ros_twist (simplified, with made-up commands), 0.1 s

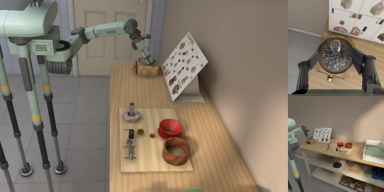R 726 253 953, 47 12 -88, 25 -97 0, 93. Base. Camera 487 -1272 1710, 13 81 -57, 99 -10 8

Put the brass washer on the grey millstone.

twist: {linear: {x: -0.094, y: -0.128, z: 0.080}, angular: {x: 0.00, y: -0.04, z: -0.08}}
gripper: {position: 0.053}
cmd_vel: {linear: {x: 0.000, y: 0.000}, angular: {z: 0.00}}
